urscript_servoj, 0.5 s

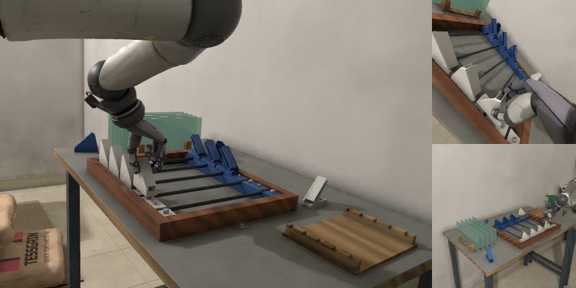R joints 98 35 65 112 -127 -74 110, 497 -47 887, -3 7 -100, 94 -35 -5, 18, tips 13 24 104, 20 55 105, 6 56 105, -8 36 48. Torso joints 778. Base. Camera -49 -555 1113, 83 51 -22, 54 -84 7
servoj([1.7134, 0.6024, 1.1372, 1.9589, -2.2190, -1.2846, 1.9174])
rq_move(197)
set_thumb([0.013, 0.024, 0.104])
set_index([0.020, 0.055, 0.105])
set_middle([0.006, 0.056, 0.105])
set_ring([-0.008, 0.036, 0.048])
set_torso([0.778])
set_base([0.000, 0.000, 0.0000])

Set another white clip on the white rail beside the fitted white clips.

servoj([1.6970, 0.5825, 1.1225, 1.9310, -2.2147, -1.2739, 1.9046])
rq_move(244)
set_thumb([0.013, 0.035, 0.101])
set_index([0.019, 0.050, 0.104])
set_middle([0.005, 0.051, 0.103])
set_ring([-0.008, 0.035, 0.048])
